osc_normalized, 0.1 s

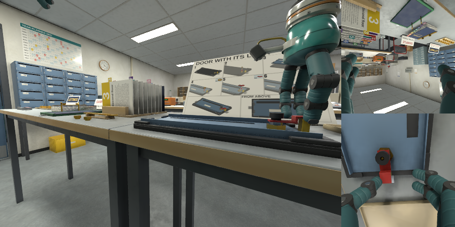R 475 -13 46, -1 0 -100, 99 11 -1, 48, tips 0 -35 146, 12 31 146, -12 31 146. L 204 577 336, 65 58 -49, -63 78 8, 126, tips 0 75 145, 12 -74 147, -12 -74 147. Base. Camera 164 53 62, 81 58 -9, 58 -81 0

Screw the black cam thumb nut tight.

[-0.041, -0.003, -0.001, 0.000, 0.000, 0.000, 0.75, 0.000, 0.000, 0.000, 0.000, 0.000, 0.000, 0.000, 0.000, 0.000, 0.000, 0.000, 0.000, 0.000, 0.000, 0.000, -1.00, 0.000, 0.000, 0.000, 0.000, 0.000, 0.000, 0.000, 0.000, 0.000, 0.000, 0.000, 0.000]
